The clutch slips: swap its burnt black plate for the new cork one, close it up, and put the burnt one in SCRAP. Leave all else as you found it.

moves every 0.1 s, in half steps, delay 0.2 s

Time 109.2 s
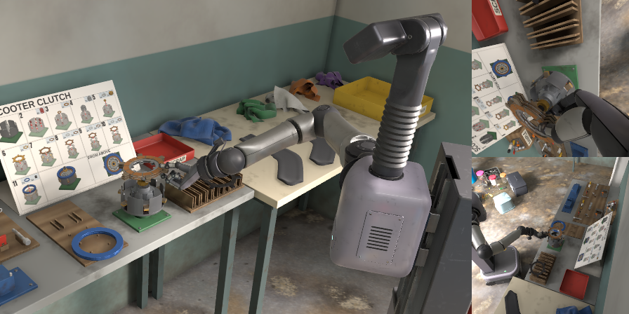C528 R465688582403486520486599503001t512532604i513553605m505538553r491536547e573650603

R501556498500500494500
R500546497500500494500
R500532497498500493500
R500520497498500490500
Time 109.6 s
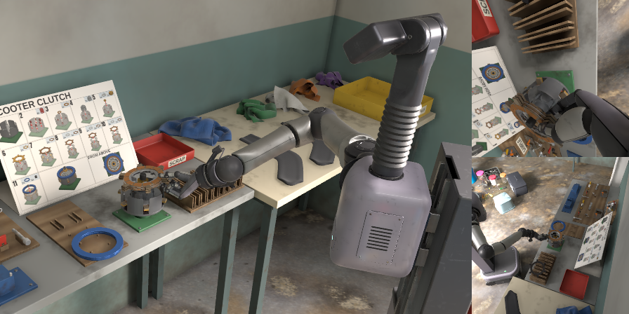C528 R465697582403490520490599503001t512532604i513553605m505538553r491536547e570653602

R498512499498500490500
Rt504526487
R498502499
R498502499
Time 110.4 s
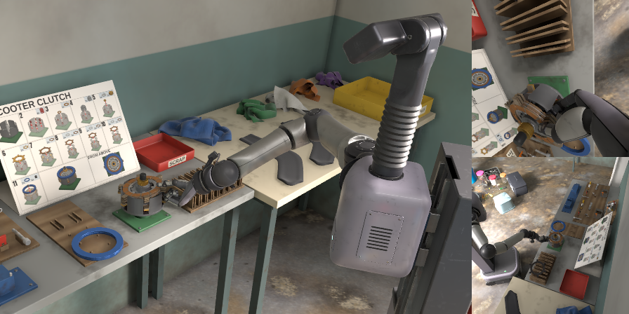C528 R464702582402497520497600501001t512532604i513553605m505538553r491536547e568653601

R498498499
hold
Ri505475489
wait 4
R500500497
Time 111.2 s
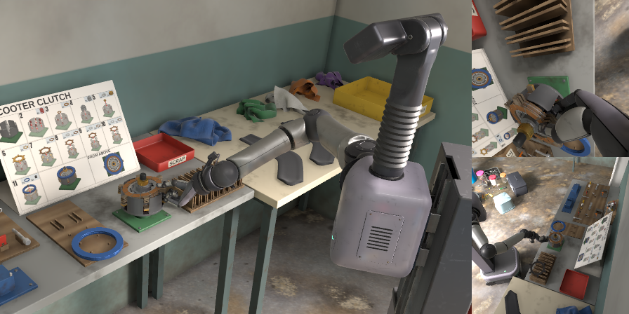C528 R464702582402496520497600501001t512532604i513553605m505538553r491536547e568653601

R501502498t504522490i504479492
R503502497t503518492i503482494
R504502498t503516493i502485495
R506502500t502514494i499486495
R507500498t502513495i501488496
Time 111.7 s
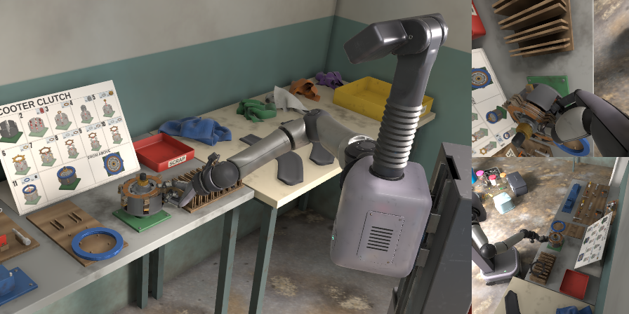C528 R464703582402496520496600501001t513532604i515554605m505538553r491536547e568653601

R507500495t502512496i501489497
R507500495
Rt501511496i501490497
hold
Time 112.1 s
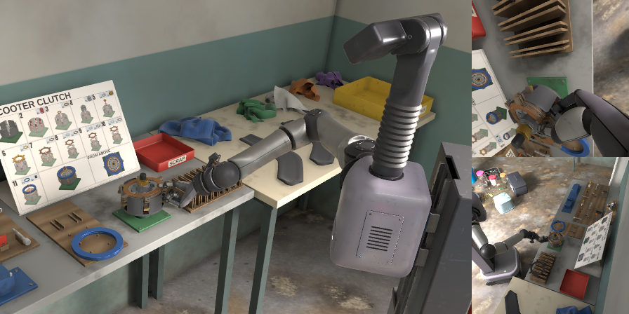C528 R465703582402496520497600501002t513531604i513554605m505538553r491536547e569653602

Rt501510496
hold
hold
Ri502490497
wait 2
Rt501510497
R504498498498500496500t500505499i500495499e504502501
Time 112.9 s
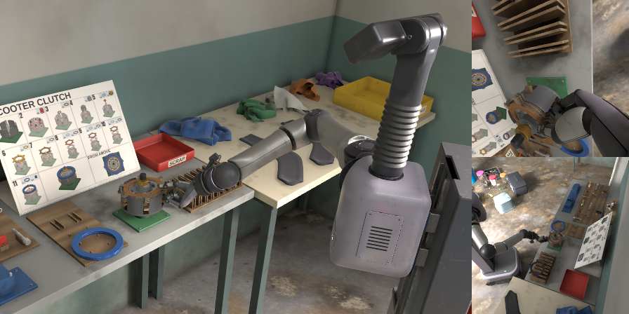C528 R465703582402496520496600501002t513531604i513554606m505538553r491536547e569653602

R504498498498500485500t499500500i499500500e500500500
R503498500495500475500t500499500i500502500
R501496498493500465500t500497500i500503500
R498496499492502461500t501496500i501503500
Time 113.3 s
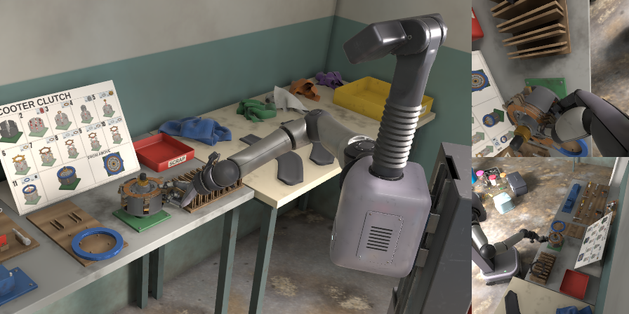C528 R465703582402502520502600500003t512531604i512555606m505538553r491536547e569653602

R500496497490502460500t500492500i500504500m500499502r500499502
R503496497490500460500i500504499m500499506r500499504
R508496497492500461500t500494500m500499507r500499505
R512498495492500464500m500499506r501499505
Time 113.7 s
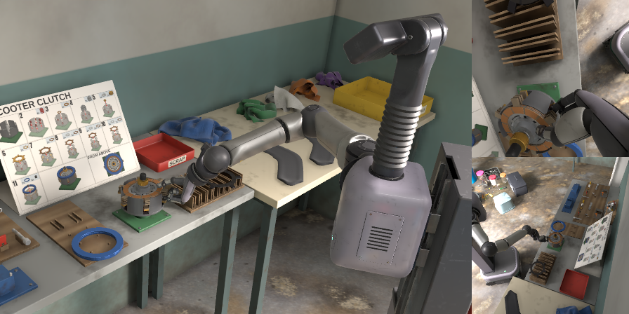C528 R465704582406529520528596494011t512524604i513559606m505537555r491536548e564649600

R517498493492500467500m500500504r501499504
R518500492494500473500r501499504
R518504495494500479500
R522500493498500485500m500501501
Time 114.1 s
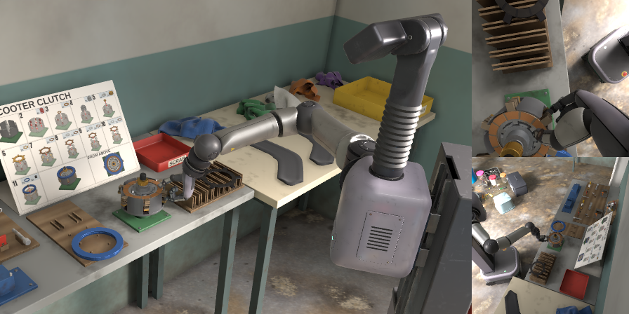C528 R468704582414549518548587490015t512521604i513561605m505536561r492534554e561647599

R531492492499500489500i499498500
R538484490499500492500i500496500m500500501
R538482490
R531484492498500496500
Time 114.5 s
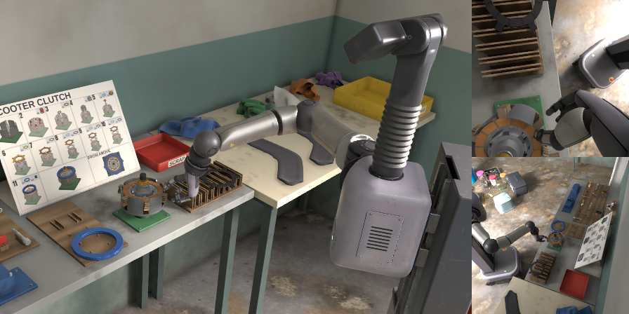C528 R472704581418555517554583489015t512521604i512561605m505537562r492534555e561646599

hold
hold
hold
hold
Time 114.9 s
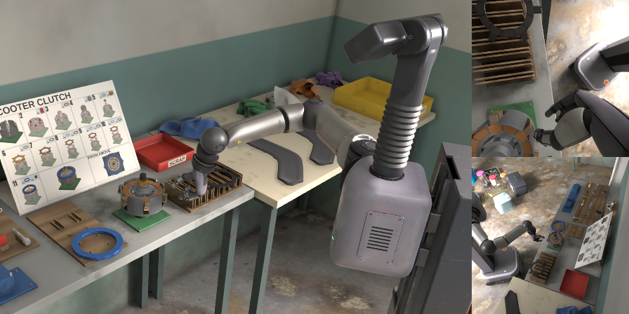C528 R477702580420557517556582488014t512521604i513558605m505536562r492534555e565645601

Rt500499501i500501501m500500501
Rt500493502i501509502m500501510
Rt500482501i503520501m499512529
Rt500474499i505524500m499532540
Rt500475497i505523497m500549532
Ri505513497m501540515
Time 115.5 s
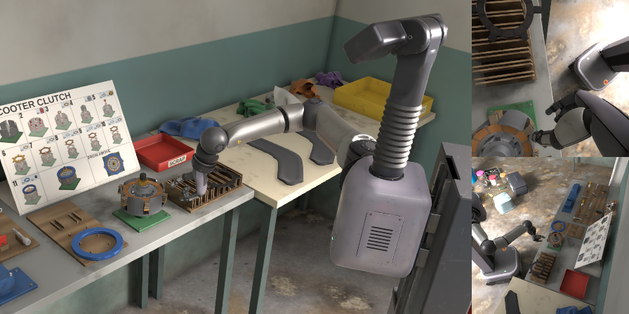C528 R477702580420557517556582488032t512511606i514571607m504540581r492534555e565645601

Rm501527502
hold
hold
Rm500502500
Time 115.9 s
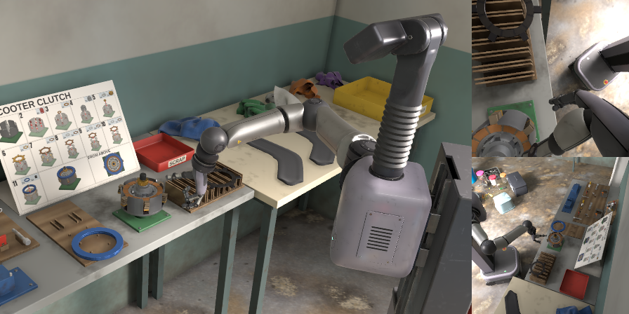C528 R477702580420557517556582488081t512490603i520586605m505586605r492534555e565645601

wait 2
R501496493502492494500t500511502i500496500m500493501
R501490487505482488500t500517502i500490500m500487501
R500482479508466475500t500515501m500487500
R500478473511452467500t500511500m500489500
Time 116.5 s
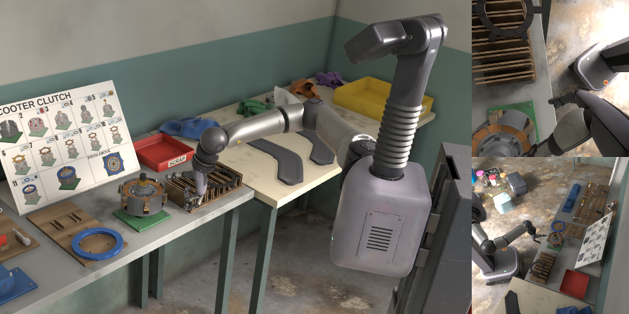C528 R477702579420559515558581490078t512494604i520582606m505587605r492534555e564645600

R498474469513444461500t500509500i500494499m500488500
R496474468514440459500t500513500i500490500m500488500
R496472465513440458500t500513500i500489500m500488500
R496472465513440458500t500510500i500489500m500488500
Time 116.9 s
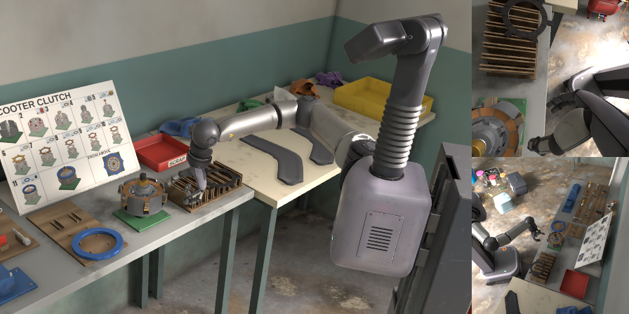C528 R477699574432573498572568515050t512510605i520573606m505571606r492534555e556641597

R495472463513440458500t500504500i500492500m500495500
R495474463514438459500t500503500i500494500m500495500e440484456
R492476461516438461500t501506498i500496499m500497499e442486451
R487480460516438464500t502521493i499490497m500489496r500500498e443484447
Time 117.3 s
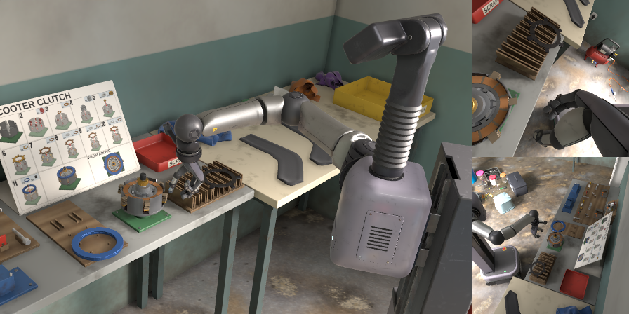C528 R477695569454587484576548544027t512520605i520561606m505559606r492534555e548638592

R475490459517436475500t501500500i500498500m500499500r499500500e445478444
R462498456516432485500e452478445
R452504455517428493500t499489503r500500501
R449506455517428496500
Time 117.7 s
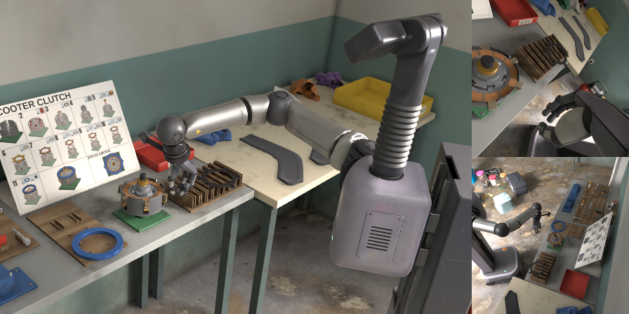C528 R476692562481596480561527575007t513533602i519553604m505552603r492534554e537635583

R446508455515426498500
R446510453515426498500
R446510453515426498500
R446510453515428498500
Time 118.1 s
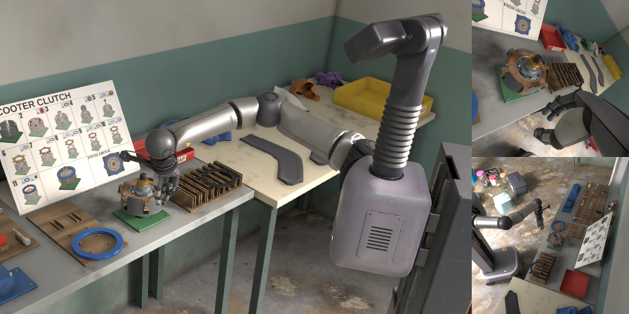C528 R466694553494599485517515597022t513522605i520556606m505557605r492534555e529633571

R447512454514428499500
R446520455513430501500
R445534457510434501500
R442548460507440504500
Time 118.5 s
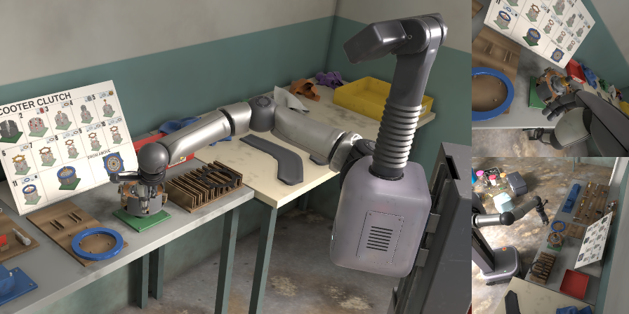C528 R456696545501600493473507596022t513522605i520556606m505557605r492534555e525634564

R441556461505442504500
R444560464505446504500
R456550472503456503500
R467536479502468504500
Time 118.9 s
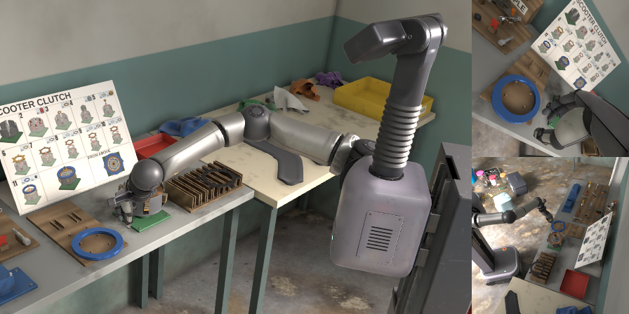C528 R445705539501600499439502579022t513522605i520556606m505557605r492534555e521640558

R482518487
hold
R500500497500498500500
hold
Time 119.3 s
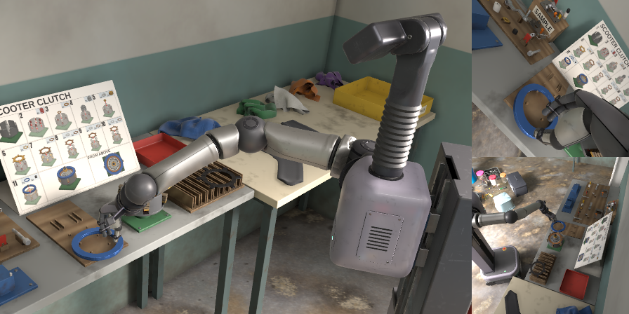C528 R440711535500600500426500567022t513522605i520556606m505557605r492534555e520643556

hold
hold
R502518501
R503538503
R503550500500502500500
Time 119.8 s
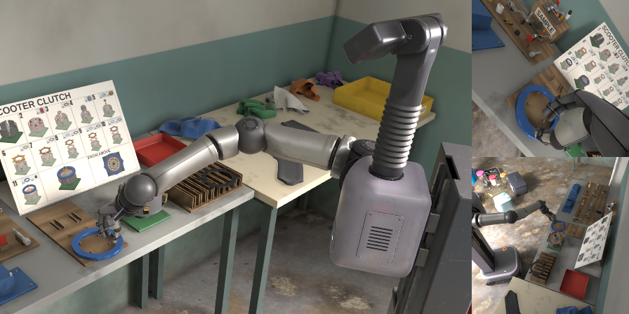C528 R439712535500600500425500566022t513522605i520556606m505557605r492534555e520644555

R503548500
R501540498
R501532498
R501520498
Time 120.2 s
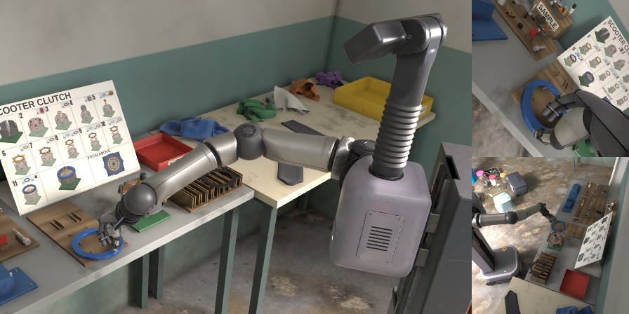C528 R440720536500600500426501567022t513522605i520556606m505557605r492534555e520649554

hold
hold
hold
Rt500506500i500494500m500495500
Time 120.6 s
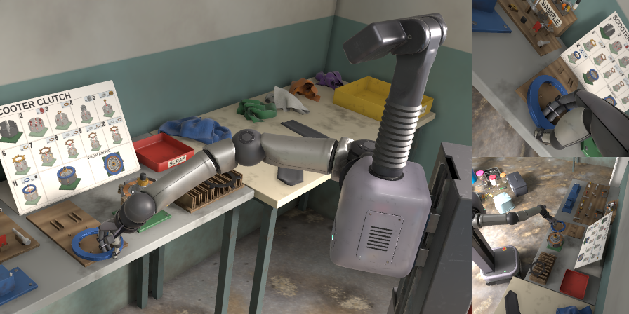C528 R440724536500600500426500567022t513522605i520556606m505557605r492534555e520650553

hold
Rt500506500i500494500m500495500
Rt500500499i500495500m500494500
Rt500504499i500496499m500498499
Rt501513496i499493497m500495497r500500499
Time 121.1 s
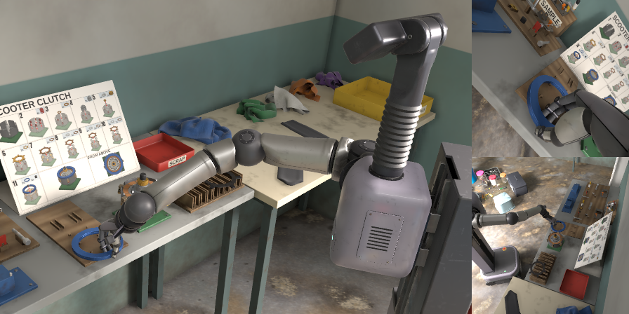C528 R440724536500600500426500567014t513525605i520552606m505552606r492534555e520650553

Rt502522493i498491496m500493496r500500497
Rt503524491i498490496m500492496
R501496498
R501492498t503521492i498489496m499491496r500500498
R503476500r500500498
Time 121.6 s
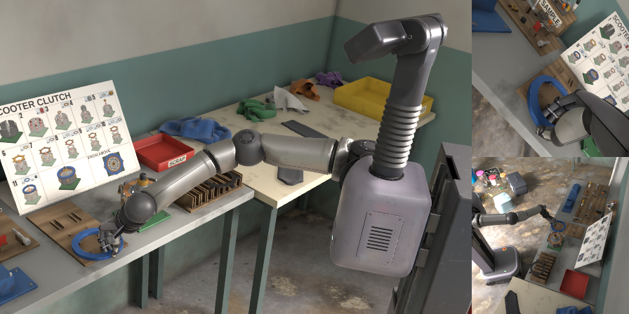C528 R440724536500600500426500567011t512527604i520551605m505551605r492534553e520650553

R502454501r500500498
R505430504e509464526
R508408507r500500498
R509392511
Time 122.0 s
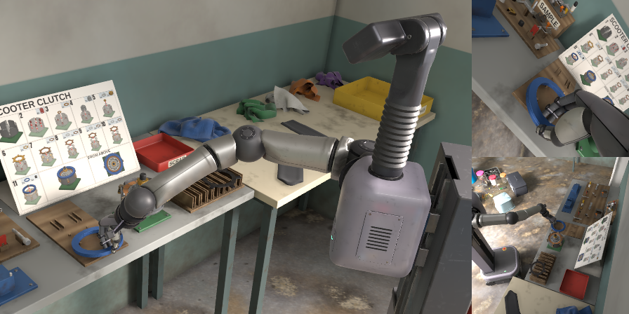C528 R440717536501600500426501567011t512528604i519552606m505552606r492534550e520646555

R512388516
R519398530i499488495m500490495r500501498
R530412550
R543428569
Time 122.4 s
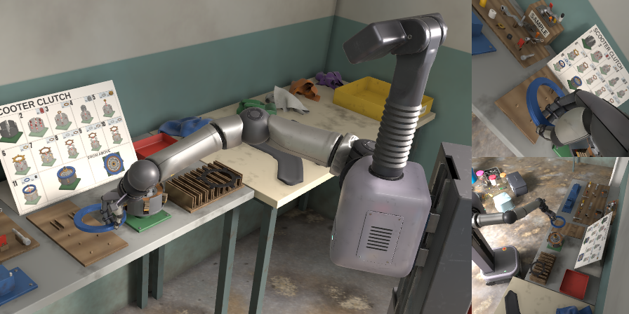C528 R442699539500600500426500567011t512528604i520552606m505552605r492534549e523636562

R549436580
R552450586i498488496r499501499
R554466590e563490577
R557484593
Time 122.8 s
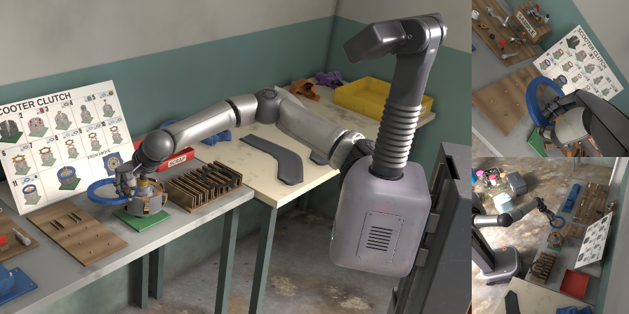C528 R449687553500600500426500567011t512528604i521551605m505552605r492535547e532629575

R557496595
R551500585
R540502564
R524500540
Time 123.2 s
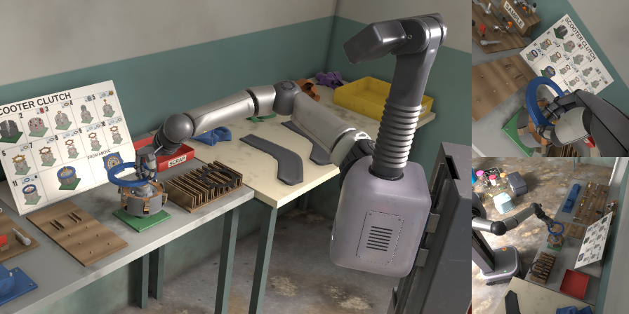C528 R458686568500600500426500567011t512528604i521551606m505552605r491536547e541629585

hold
R506498505
hold
hold
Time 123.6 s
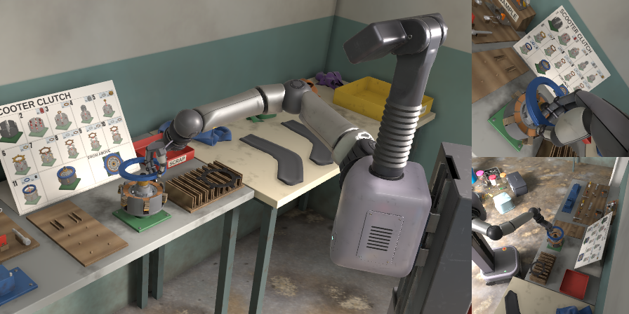C528 R462686576500600500426500567011t512528604i521551606m505552605r491536547e548630591

hold
R500514500502500501500
R499532502
R499556502500498503500
R499568502
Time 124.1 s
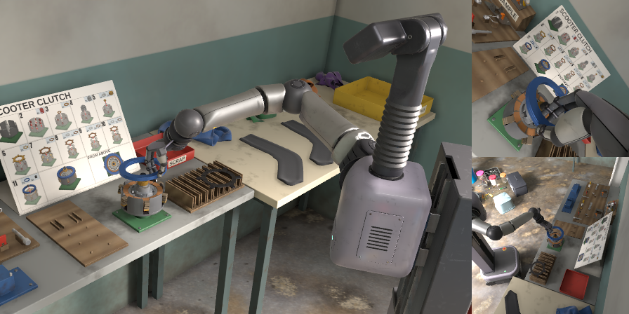C528 R462687576500600500426500567011t512528604i521551606m505552605r491536547e548630591

R501560498
R503542497
R505522494
R507510492
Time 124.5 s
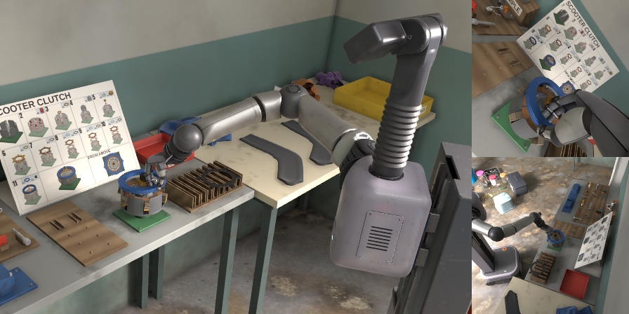C528 R462698576499600500425500566011t512528604i521551606m505552605r491536547e547633591

R505506494
R504506495t504520492i497487495
R503510497
R501510498
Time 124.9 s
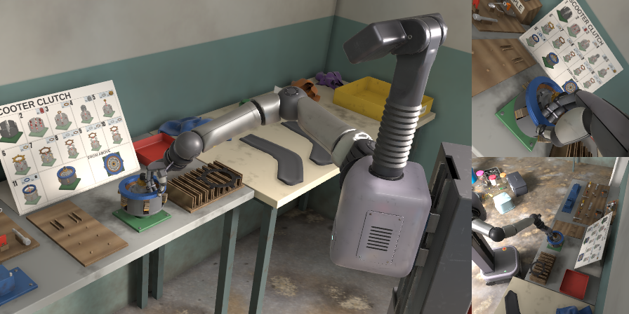C528 R462701576499600500425500566011t512528604i521551606m505552605r491536547e547635591

hold
R501502498
hold
hold
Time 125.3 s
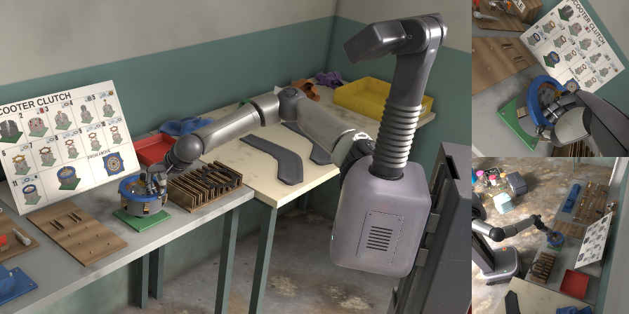C528 R462703576499600500425499566011t513527604i520551605m505551605r491536547e546635591

R501500498t503515495i498491497m500492497
R501498498t501505499i499497499m500497499
R503494497t500499500i500501500m500501500
R503490497t500498500i500502500m500502500
R504478495t500497500i500503500m500503500
R505464494t500496500i500504500m500504500
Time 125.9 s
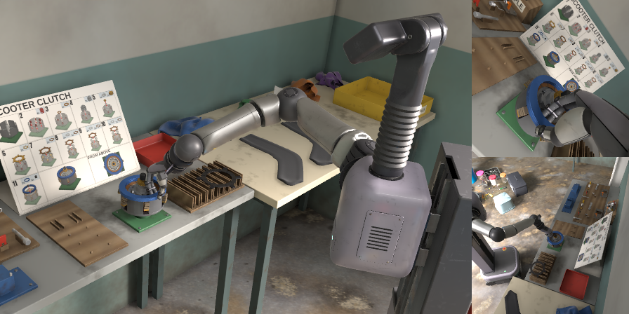C528 R463703576499600500425500566015t513526605i520553606m505553606r491536547e547635591

R507456492t500489500i500512500m500512500r500499504
R505454494t500482500i500519500m500519500e512488505
R501456498t500476500i500524500m500524500r500500505e506492502
R493458505t500473498i500522499m500526499r501499505
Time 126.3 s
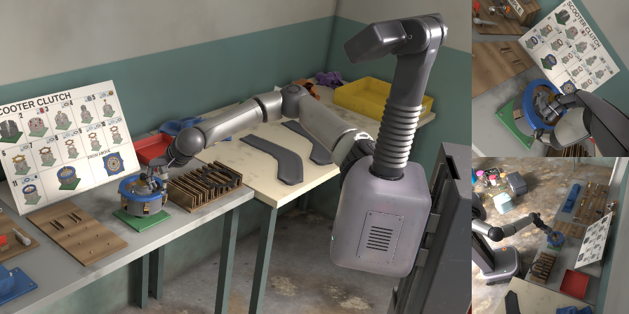C528 R463696575499600500425499566035t513516605i520564606m506564606r491535549e548633591

R484466512t500481498i500515499
R476478519i500510498m500510499r500499503
R468486528
R464494532r500500501
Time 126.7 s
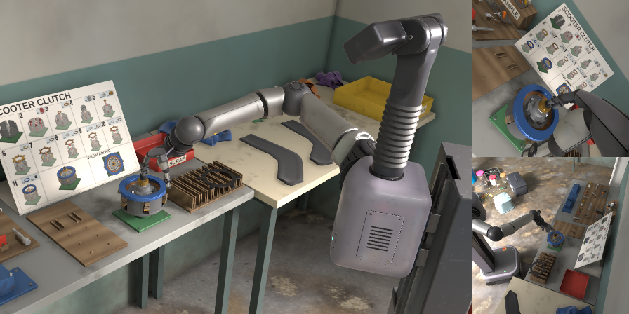C528 R461690577499600500425499566081t513491603i520587605m506589605r492534554e548631591

R463498534
R464502529
R473510522
R484520512
